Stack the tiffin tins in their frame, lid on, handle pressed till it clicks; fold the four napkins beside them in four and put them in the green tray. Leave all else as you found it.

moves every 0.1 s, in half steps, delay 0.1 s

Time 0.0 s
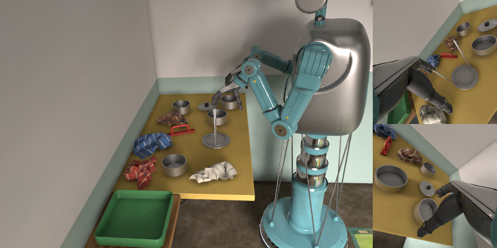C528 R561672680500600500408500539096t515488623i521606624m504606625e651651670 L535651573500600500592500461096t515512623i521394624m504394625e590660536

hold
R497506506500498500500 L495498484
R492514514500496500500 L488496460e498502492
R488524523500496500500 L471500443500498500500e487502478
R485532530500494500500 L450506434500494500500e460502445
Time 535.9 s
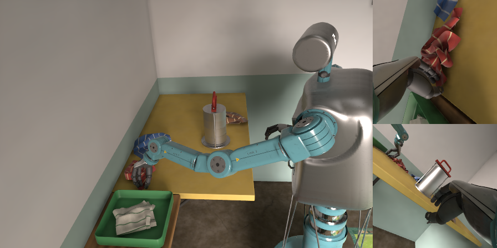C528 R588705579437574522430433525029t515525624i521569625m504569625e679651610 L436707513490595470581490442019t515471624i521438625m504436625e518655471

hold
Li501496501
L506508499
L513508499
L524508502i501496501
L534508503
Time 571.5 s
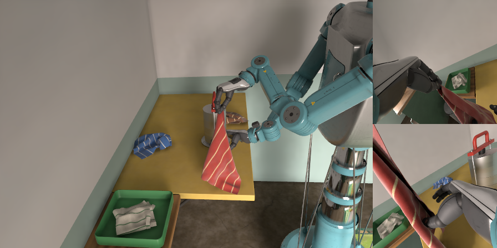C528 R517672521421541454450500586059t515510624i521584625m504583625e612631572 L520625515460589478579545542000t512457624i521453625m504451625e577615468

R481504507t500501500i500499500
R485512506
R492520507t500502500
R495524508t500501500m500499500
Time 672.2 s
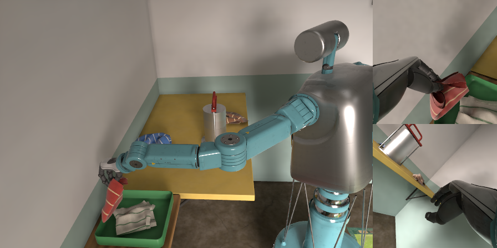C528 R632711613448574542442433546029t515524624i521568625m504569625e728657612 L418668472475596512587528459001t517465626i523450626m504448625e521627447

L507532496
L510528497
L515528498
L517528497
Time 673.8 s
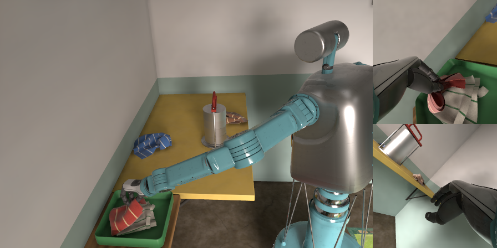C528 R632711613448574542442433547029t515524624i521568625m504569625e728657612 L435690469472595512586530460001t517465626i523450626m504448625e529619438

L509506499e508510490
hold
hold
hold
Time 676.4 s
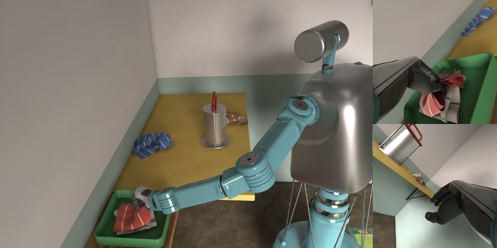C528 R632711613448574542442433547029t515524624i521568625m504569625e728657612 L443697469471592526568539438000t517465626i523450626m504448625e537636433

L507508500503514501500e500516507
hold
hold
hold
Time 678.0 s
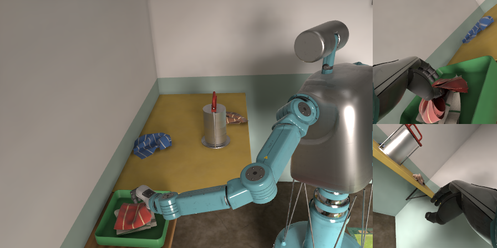C528 R632711613448574542442433547029t515524624i521568625m504569625e728657612 L442696472464587535563550440032t515476624i521429625m504429625e540646433

hold
hold
L500500500499494498500t500502500i500497500m500497500
L500498500494486494500t500502500e508488490
L498496501492478491500t500508500i500492500m500492500
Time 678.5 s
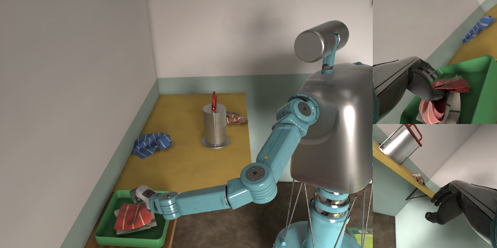C528 R632711613448574542442433546029t515524624i521568625m504569625e728657612 L442696472464587534564549441037t515479624i521428625m504427625e540646433

L498496501492476491500t500503500i500498500m500498500
L500498500493482492500t500507500i500494500m500494500e498468492
L501500495497490495500t500502500i500498500m500499500
L501500486499494498500t501507500i500493500m500493500
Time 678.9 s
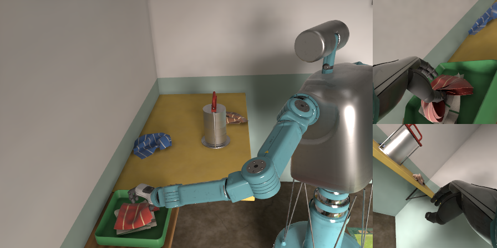C528 R632711613448574542442433547029t515524624i521568625m504569625e728657612 L442696472466591523575541449047t515484624i521422625m504422625e541639430

L502502480t501502500i500498500m500498500
L503502477t500506500i500494500m500493500
L503502477t500502500i500499500m500499500
L501500478t500507500i500493500m500493500
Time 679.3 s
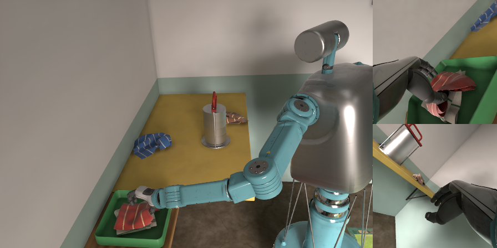C528 R632711613448574542442433546029t515524624i521568625m504569625e728657612 L442696468466591522577541451057t515489624i521417625m504417625e542639430

L503500477t500508500i500492500m500493500
L503500477i500493500
L501500478
L502500480
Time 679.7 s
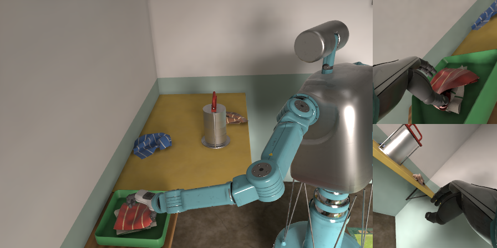C528 R632711613448574542442433546029t515524624i521568625m504569625e728657612 L443696463466591522577541451073t515497624i521409625m504409625e544641429

L501500478
L501498478
L504496479
L509484483
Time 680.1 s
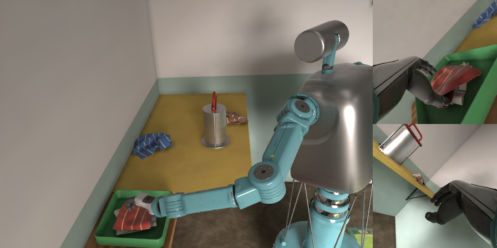C528 R632711613448574542442433546029t515524624i521568625m504569625e728657612 L443696459466591522577541451075t515499624i521408625m504408625e545643429

L513470487500498500500t500499500i500501500
L514454492500496500500m500501500e519464482
L511444496500496500500t500498500i500502500m500502500e515454482
L507440500500496500500t500495500i500503500
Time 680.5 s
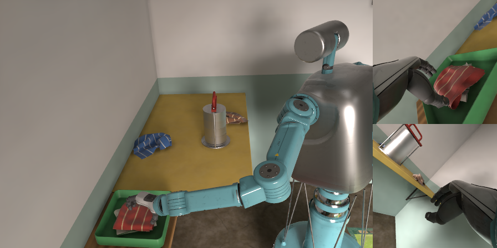C528 R632711613448574542442433546029t515524624i521568625m504569625e728657612 L445690456465591521578541452075t515498624i521409625m504408625e548639426

L504442500500496500500t500498500i500502500
L504454500t500496500i500503500m500501500
L503466501500498500500t500501500i500499500
L500482500i500499500
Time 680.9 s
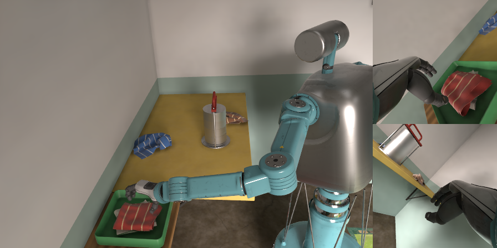C528 R632711613448574542442433546029t515524624i521568625m504569625e728657612 L447678455465591520579541454069t515495624i521411625m504410625e551630424

L500494500t500501500i500499500
hold
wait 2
L499496505
L495488515498504501500
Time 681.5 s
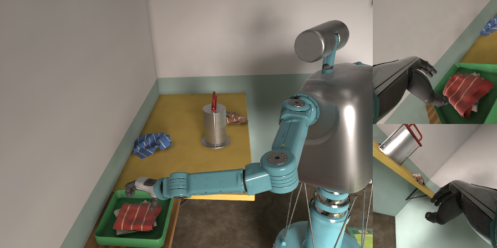C528 R632711613448574542442433547029t515524624i521568625m504569625e728657612 L447675456465591520579541454070t515495624i521411625m504410625e551629423

L492480526495508503500
L489474537492512502500
L486468550490514503500
L486466562489516504500
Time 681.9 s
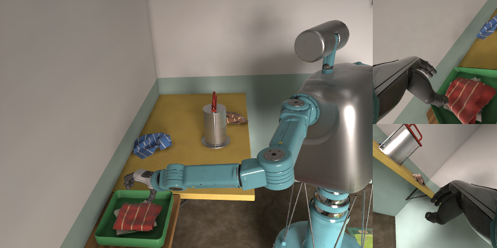C528 R632711613448574542442433546029t515524624i521568625m504569625e728657612 L445671462464592519575540447070t515495624i521411625m504410625e549627424

L487464577487520505500
L488464590487522505500
L493466602487524505500e455478529
L499472612487526505500e457476533
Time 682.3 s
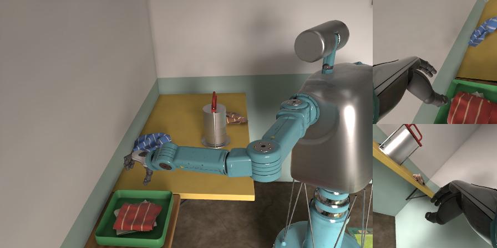C528 R632711613448574542442433546029t515524624i521568625m504569625e728657612 L442663479463592515565537433070t515495624i521411625m504410625e542623428

L505478622487528505500e452486537
L512484630489528504500e448498542
L520490632490528503500e453508542
L527498633493526504500e455518545
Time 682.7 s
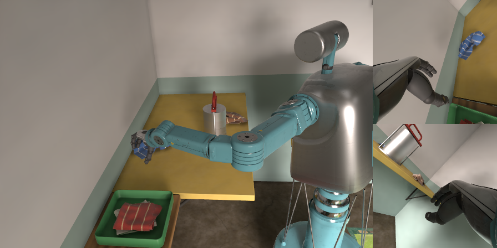C528 R632711613448574542442433546029t515524624i521568625m504569625e728657612 L444659506463592514548532418070t515495624i521411625m504410625e532620436

L534504629498524504500
L540508623501522502500
L543508612503518501500e469534542
L542510598506514499500e476538538
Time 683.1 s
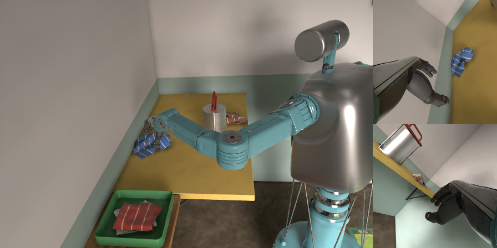C528 R632711613448574542442433546029t515524624i521568625m504569625e728657612 L452660533464592519533531411070t515495624i521411625m504410625e522624446

L540512583511510498500e483564533
L536512565512504497500e493576527
L530516547516496495500e502586522
L519516528516490495500e511578514
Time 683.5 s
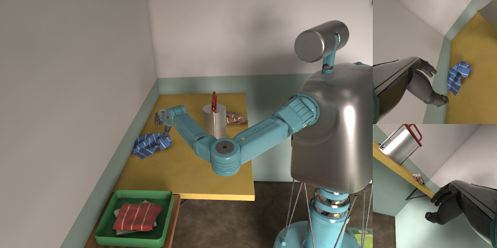C528 R632711613448574542442433546029t515524624i521568625m504569625e728657612 L461662550467591527529537411070t515495624i521411625m504410625e518636454

L510510508517486497500e517568509
L501510490516482495500e524568502
L494514474515478494500e530564499
L487516459513474495500e535560493
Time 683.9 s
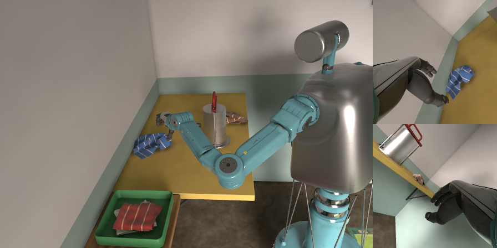C528 R632711613448574542442433547029t515524624i521568625m504569625e728657612 L462665550467588534540546420070t515495624i521411625m504410625e522652456

L484518445511472496500e540554488
L481518437509472495500e541548487
L481518432507470496500
L484518430505470497500
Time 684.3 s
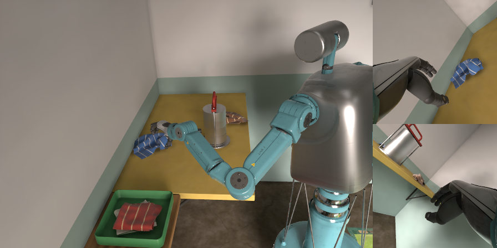C528 R632711613448574542442433546029t515524624i521568625m504569625e728657612 L458668538464587534557550434070t515495624i521411625m504410625e530663453

L487518431505472497500
L487514435503476498500
L489512442501480497500
L493510453499484498500
